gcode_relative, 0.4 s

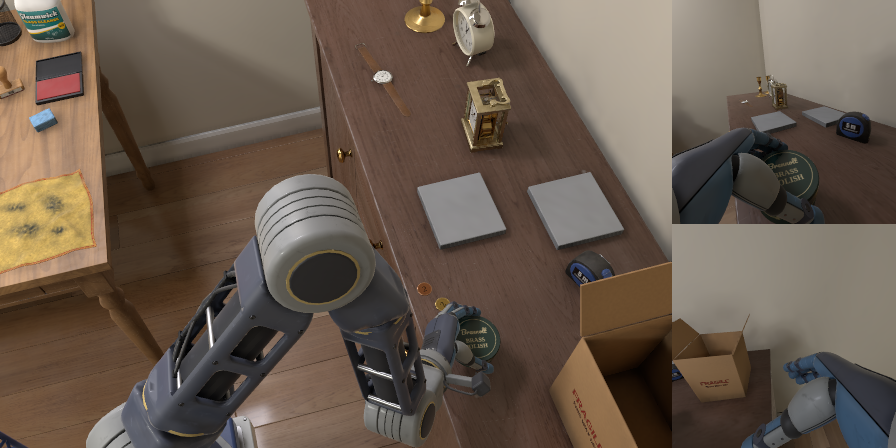R 563 -127 271, 30 68 -67, 88 -47 -9, 81, tips 13 -10 103, 18 89 104, 3 90 105, -11 90 102. L 660 231 60, 74 1 -67, -8 -99 -11, 72, tips 12 5 105, 18 -79 106, 3 -80 105, -11 -77 102. Camera 410 -114 987, 8 54 -84, 97 -24 -6

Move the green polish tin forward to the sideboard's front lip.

T1 G91 G1 X0.0 Y-0.1 Z0.0
T2 G91 G1 X-18.0 Y-25.2 Z-21.7 A0.1 B-0.1 C-1.4 S57.0
